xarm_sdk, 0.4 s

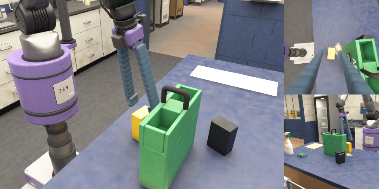R 632 -75 147, 5 23 -97, 98 -21 0, 81. Camera 981 -694 618, -42 74 -52, 87 50 0
arm.set_servo_cartesian([632.4, -75.0, 146.9, 179.8, -13.7, 77.8])
arm.set_gripper_position(360)

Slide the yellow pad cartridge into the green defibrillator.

arm.set_servo_cartesian([632.0, -74.6, 137.5, 179.8, -13.7, 77.8])
